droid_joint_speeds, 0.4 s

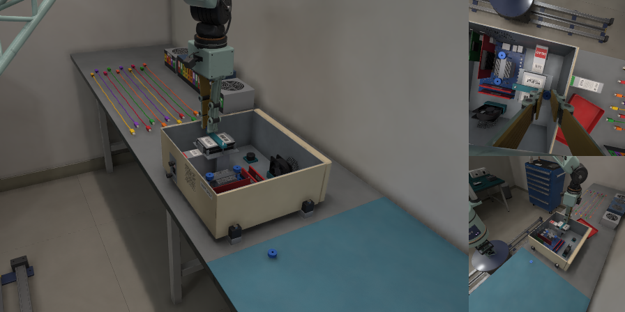R joints -37 50 78 0 52 32, 774 556 965, 0 0 -100, -8 100 0, 21. Torso joints 149. Base. Camera 283 -414 1512, 44 73 -52, 87 -49 5

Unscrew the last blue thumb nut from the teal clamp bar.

[0.00, 0.00, -0.01, 0.01, 0.01, -1.52, 0.92, 0.000, 0.000, 0.000, 0.000]
